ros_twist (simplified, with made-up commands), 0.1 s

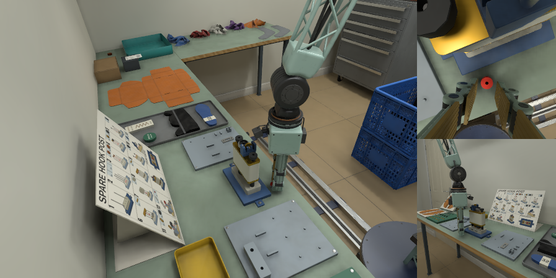R 632 -287 18, 0 0 -100, -50 -87 0, 34. Base. Camera 998 182 647, -23 -76 -61, -93 35 -8

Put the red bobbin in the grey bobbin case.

twist: {linear: {x: 0.000, y: 0.000, z: 0.000}, angular: {x: 0.05, y: 0.00, z: -0.03}}
gripper: {position: 0.034}
cmd_vel: {linear: {x: 0.000, y: 0.000}, angular: {z: 0.00}}
